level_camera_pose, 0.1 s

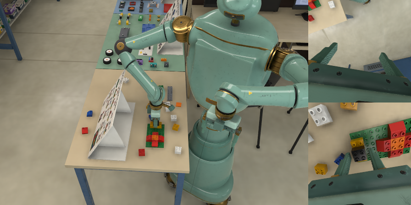R 14 1169 1040, 0 100 0, -6 0 -100, 47. L 246 838 674, 0 100 -1, 84 0 -55, 110. Base. Camera 1213, 0 70 71, 100 0 0
R504792510500600500494500400047 L561710418500600499584500445110 B500500500

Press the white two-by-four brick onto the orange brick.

R503788510500600500495500400047
